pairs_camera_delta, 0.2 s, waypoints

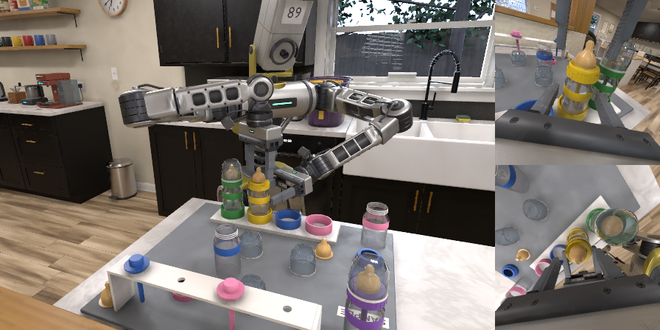R 31 13 836, 1 94 33, -61 -25 75, 66. L 50 81 874, -81 36 -47, -57 -26 78, 68. Base. Camera 450, -2 -94 -33

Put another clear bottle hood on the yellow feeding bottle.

R: position x=-5 y=-14 z=-27 rotation rx=-0.1 ry=-4.2 rz=-1.5 grip=+6 | L: position x=+35 y=-9 z=+9 | base forward=+0 left=+0 turn_left=+0.0
